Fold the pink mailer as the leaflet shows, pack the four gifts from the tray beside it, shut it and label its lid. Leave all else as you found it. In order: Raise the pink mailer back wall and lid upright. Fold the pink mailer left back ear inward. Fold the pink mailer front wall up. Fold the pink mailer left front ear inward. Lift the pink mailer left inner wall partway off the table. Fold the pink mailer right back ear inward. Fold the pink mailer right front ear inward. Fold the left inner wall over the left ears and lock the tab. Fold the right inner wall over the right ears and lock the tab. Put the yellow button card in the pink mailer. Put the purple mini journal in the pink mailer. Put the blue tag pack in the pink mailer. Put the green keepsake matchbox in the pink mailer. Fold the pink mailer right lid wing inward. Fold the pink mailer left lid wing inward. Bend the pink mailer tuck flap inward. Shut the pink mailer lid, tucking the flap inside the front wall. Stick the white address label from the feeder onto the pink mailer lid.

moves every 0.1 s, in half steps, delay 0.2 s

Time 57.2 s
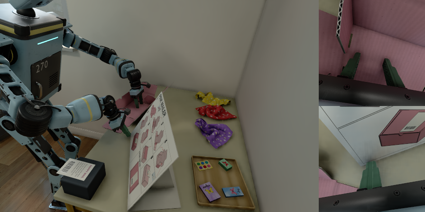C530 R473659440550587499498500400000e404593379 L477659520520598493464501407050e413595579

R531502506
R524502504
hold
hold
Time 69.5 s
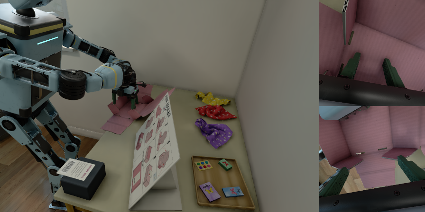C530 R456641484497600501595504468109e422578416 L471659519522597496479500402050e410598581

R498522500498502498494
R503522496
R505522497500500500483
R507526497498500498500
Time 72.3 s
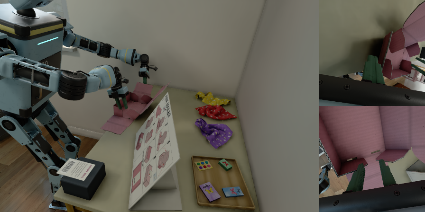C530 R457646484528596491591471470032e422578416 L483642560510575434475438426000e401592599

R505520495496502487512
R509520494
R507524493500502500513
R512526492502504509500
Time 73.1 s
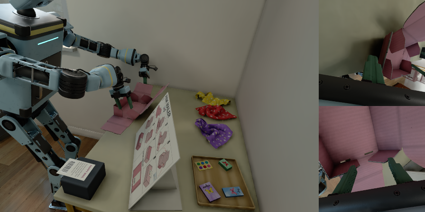C530 R461644482527596491590472467071e423577415 L483642560510575434475438426000e401592599

hold
hold
hold
hold
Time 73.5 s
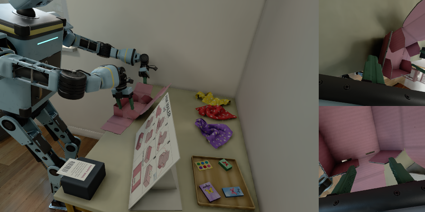C530 R462644482522597493591477467072e422577415 L483642561510575434475438426000e401592599

R496532497500502502497
R494532499500502502489
R492532501500500502500
R492532499500500502492
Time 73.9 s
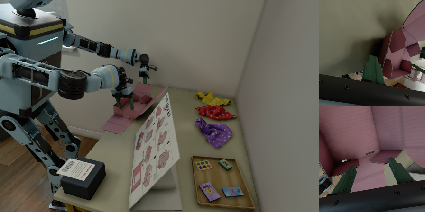C530 R461644482522597493591476467065e423578416 L483642560510575434475438426000e401592599

R488534500501498506500
R490532498501498508493
R488532500502498511500
R492530499
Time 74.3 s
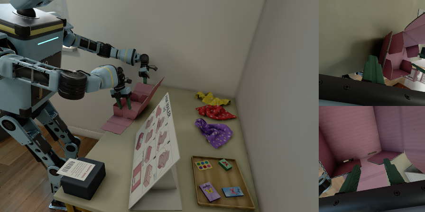C530 R460645483523597492591475468045e422578416 L483642561510575434475438426000e401592599

hold
hold
R494530497
hold
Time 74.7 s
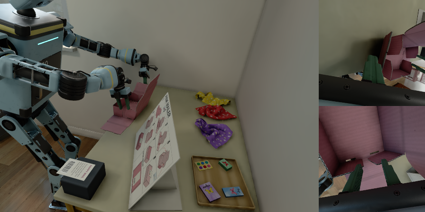C530 R459646483522597493592477468042e422578416 L483642561510575434475438426000e401592599

hold
L505480483513498494500
L507458463525496486500
R494530497501500506500 L505448450523496486500e489472526
L502452445514496490500e500476512
L501458441e508486499
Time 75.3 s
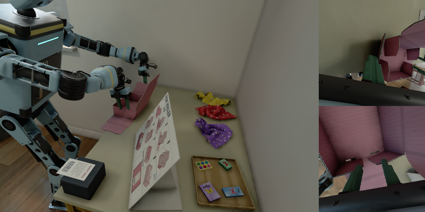C530 R459646483522597493592477468042e422578416 L484637555516581443472448419000e399588604

L499468437502500498529e512494492
L497484438501498496500
R494530497499500506497 L494496444501496492540
R490532498501500508500 L493510460505498495532
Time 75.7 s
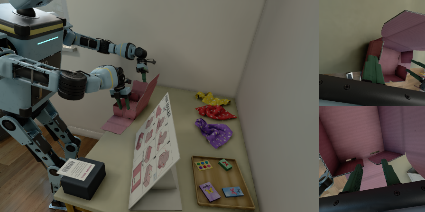C530 R459646483521597493592478468042e422578416 L483628542520583448472454416006e401586603

R488532500502500511494 L495516473505500497533
R486532501505500515500 L496522479505500497500
R487530502507500518500 L493528482506500499517
R488530500503500515500 L493534484506500499500
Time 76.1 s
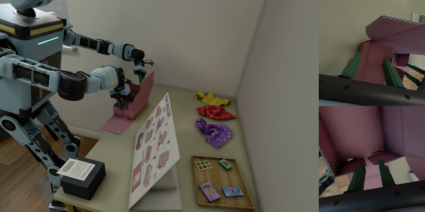C530 R458647483518598494593481468029e422579416 L481630534525583450471457414060e401588602

L495536485506502499504
L496538487511502498500
L500536488515500497500
L504534491518498493500
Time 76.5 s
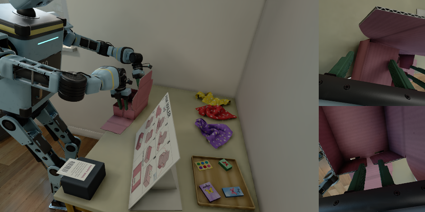C530 R457647484513599496594487468028e422580416 L479636531526585454470462412077e401590600

L505532495518498491500
L507528495518500489500
L509526498521500488491
L511524498521498486500
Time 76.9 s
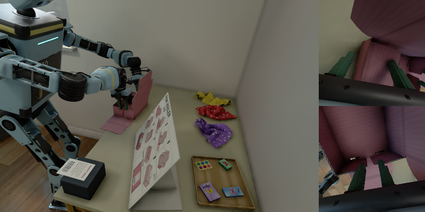C530 R457647484513599496594487468028e422580416 L479643529531588465469474408077e403592597

L511526498521498486483
L510526500519498487500
L511526504517498487489
L511526504512500488500
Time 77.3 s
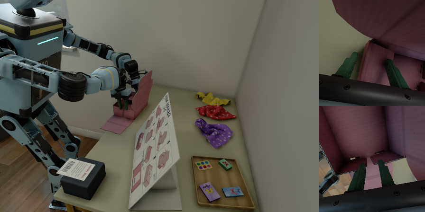C530 R457647484513599496594487468028e422580416 L481647528541589478468492406057e404594594

L509528506508500491500
L508532501510500490500e502510490
L506536499517500487497
L504528499518500489500
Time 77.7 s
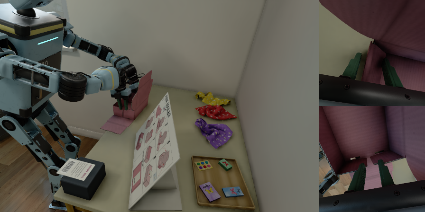C530 R457647484512599496594487468028e422580416 L483652528548586485468502405046e404597593

L504516503515500495486
L504506509511500498500
L504504511506500499490
L504504511502498500490
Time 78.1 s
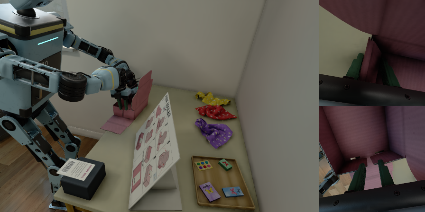C530 R457647484512599496594487468028e422580416 L483656528554584494468514406033e404598590

L504502509498498502490
L504502509491498504490
L503502505487498506490
L502502502487498506492
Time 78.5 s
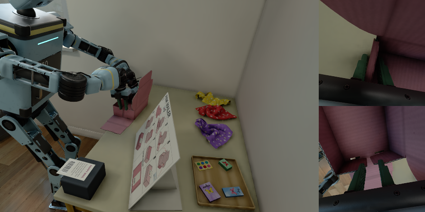C530 R457647484513599496594487468028e422580416 L484656530554584492468512406017e403598592

L504502503489498504494
L505504505494498501495
L505502505498496500495
L505500505500496498495
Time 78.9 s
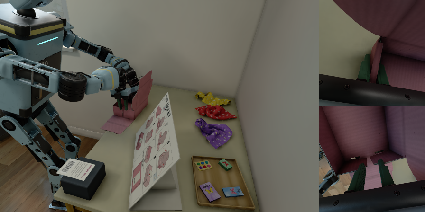C530 R457647484513599496594487469028e422580416 L483656529550585483467500406009e402598594

hold
L505502505500496498508
L505508505
L504514503
L504520501500498500508
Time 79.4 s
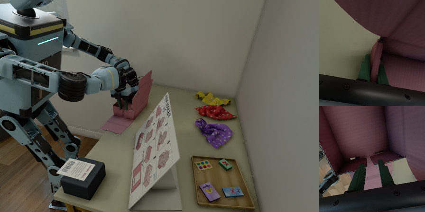C530 R457647484513599496594487469028e422580416 L483656530550585483467500406009e402598594

L502526500
L502526500500498500508
L502528500
L502530500
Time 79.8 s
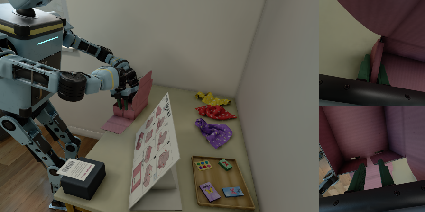C530 R457647484513599496594487469028e422580416 L484657529550585483468500405010e402598593

L504532501
hold
L504532501498500498500
hold
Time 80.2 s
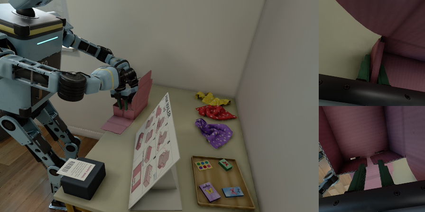C530 R457647484513599496594487468027e422580416 L483658529549586483468500405010e402598593

hold
R492508501 L504526501498500498490
R490488500499502504500e503488492 L504520501
R488474498502510500497e503482486 L502514500
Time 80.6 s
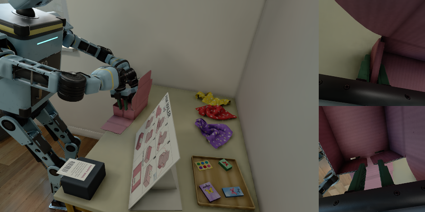C530 R457647483512599496594487468027e422580416 L483658529549586484468500405010e402598593

R487466494505524493488 L504510503499496496500
R486474485506540487500
R482488478507554483494
R480490476508560481500
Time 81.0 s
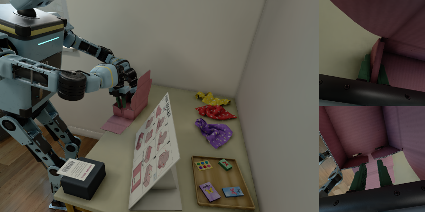C530 R454641482515599496589485456019e422577411 L483658530548586484468500405009e402598593

R480490474508560481496
R480494474508560481500
R476500475510560481500e493514484
R472508476514558480500
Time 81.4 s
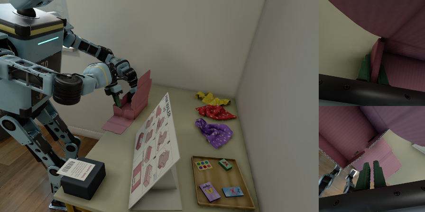C530 R450638477528596493559477422009e420580405 L483658530548586484468500405009e402598593

R468516478518556481500
R464524477520558481500
R463526479520558479491
R463526479520556479500
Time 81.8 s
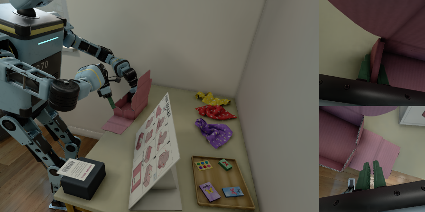C530 R443639472538592489517481403009e417586401 L483658530548586484468500405009e402598593

R461530479520554481500e474546489
R452546475513540484500e472546487
R444566471507524485500e466550488
R450582474498510479500e466552496
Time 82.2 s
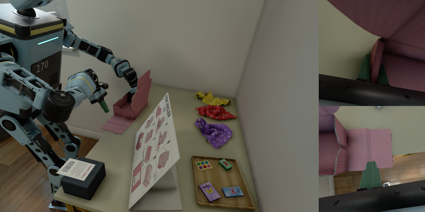C530 R435645467547587485475497403000e411597398 L483658530548586484468500405009e402598593

R465584479491502470500e470548509
R491574484490500466500e476540518
R515556486490500466500e486526522
R537524487494500477500
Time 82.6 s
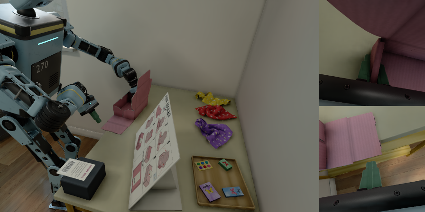C530 R425662462561577480468500405000e405607399 L483658530548586484468500405009e402598593

R546494484502500488500
R536460482516500503500
R519436487529498518500e506450426
R513428496537494529500e505438420
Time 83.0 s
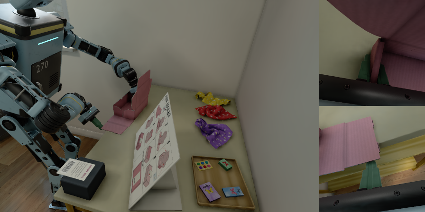C530 R433665458571567479468504405000e405605395 L484658530548586484469500405009e402598593

R517426509540492534500e500438423
R520426524539490532500e500446443
R522424535536490525500e503454464
R522430547534492516500e507466485
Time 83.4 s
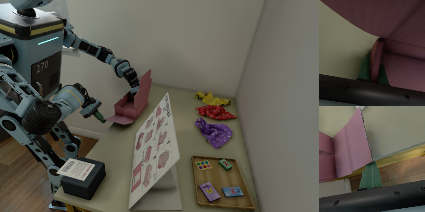C530 R436649459556583502469523408000e405592380 L484658530548586484471499404009e402598593

R526436556529494507500e512478502
R536450560522496502500e520488522
R548460560514498499500e526490535
R559472558509502498500e530492546
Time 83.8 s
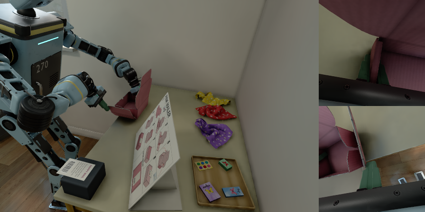C530 R441635469547585524471541413000e408587380 L484658530548586484470499405009e403598593

R562480550503502496500e529490550
R541492530
hold
hold
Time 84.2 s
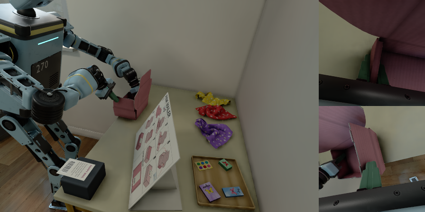C530 R453629480548583528472545415000e414585389 L484658530548586484469500405009e403598593

hold
L500510502
R502500502
hold
R499498504
hold
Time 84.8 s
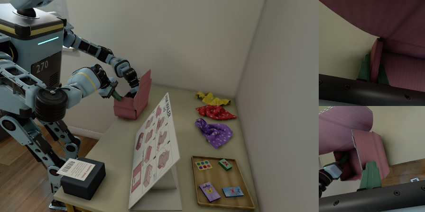C530 R453629480548583528472545415000e414585389 L484658529548586484469500405009e403598593

hold
hold
R520510500496496499540
R539518499494494499540
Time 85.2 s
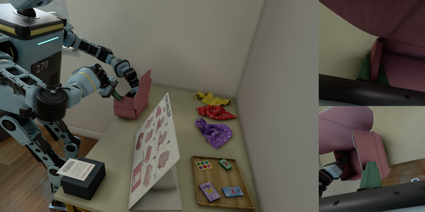C530 R453629481548583528472545415000e414585390 L484658529548586484469499405009e402598593

R540522503494494499540 L500510502
R533524510494498501540
R528530511494500501540
R524534513494500501532
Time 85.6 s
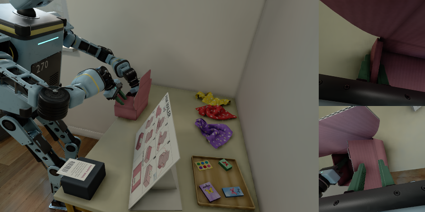C530 R460633481548584526475541413043e415585393 L484658530548586484470500405009e403598593

R518536512491500502500
R514534515489500502507e512500537
R510534510483502503500
R509530506479502502497
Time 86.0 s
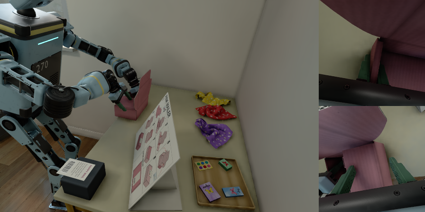C530 R464640484546586521475536410078e417587399 L484658530548586485470500405009e403598592

R508528503477502502500
R508528501478502500492
R508526499476502500500
R509524498474502499489
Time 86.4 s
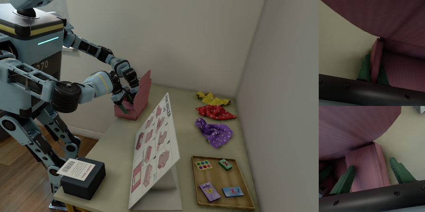C530 R466646485546589507473521406069e419587409 L484658530548586485469501405009e403598592

R509522498474502499500
R507524495476502500487
R507524493484500497500
R506526491489500496500
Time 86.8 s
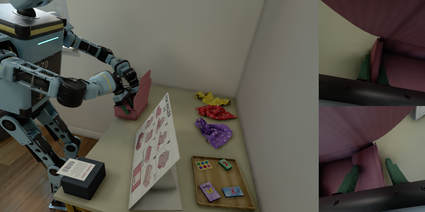C530 R467651484546588490472503404046e420587418 L484658529548586485469501405009e403598592

R505532495487500495500
R506536501480500498500e496506546
R504528503477500502500e497502548
R502514500481500503484e497500538
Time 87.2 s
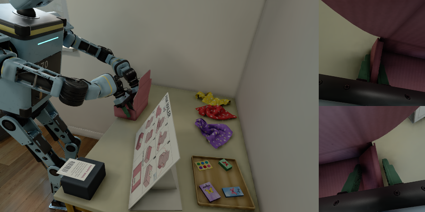C530 R469657483548585480473493404046e419589424 L484658529548586484469500405009e403598592

R499508494487500504500
R498502491493500503464
R498502491500500500500
R499502494504500501490
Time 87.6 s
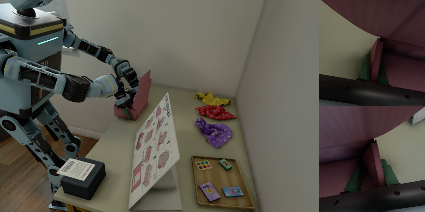C530 R468658482547584473473485405028e419588428 L484658530548586485469500405009e402598593

R498502498509500498490
R500500498511500496481
R500500500515500497500
R502502500513500496500
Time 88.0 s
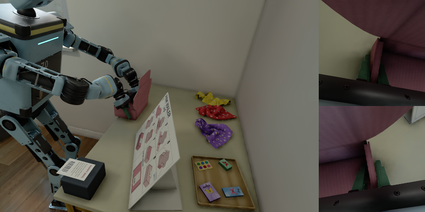C530 R468658481549585480473493404011e419589422 L484658530548586484469500405009e402598593

hold
hold
R502508500502500500497
R502514502
R502520502
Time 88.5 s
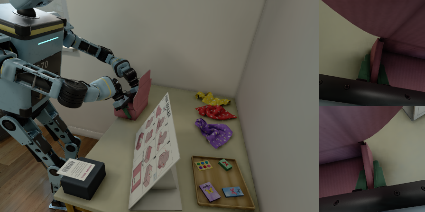C530 R468658481550585485472499404009e418590419 L483658530548586485469500405009e402598593

R504526503502500500508
R504530503
R504528503500498498508
R504528503
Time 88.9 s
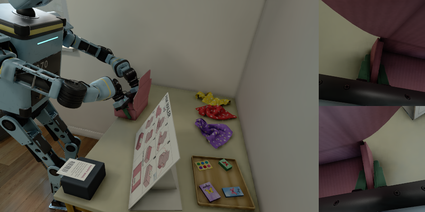C530 R468659481550585485472499404010e418590420 L483658530548586485469500405009e403598593

R504530503
hold
hold
hold
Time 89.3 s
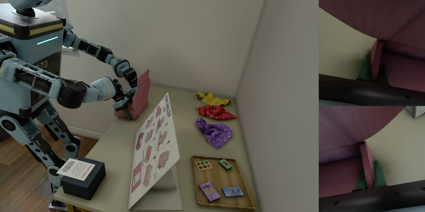C530 R468660481549586485472499404010e418591420 L483658530548586485469501405009e403598592

R502516502501500494492e500502500 L502506498497496495500
R503504505501498494500 L504502503497492495500
R519500510499492494500 L512502510497486495500
R542500516499486494500 L521502520499480496500
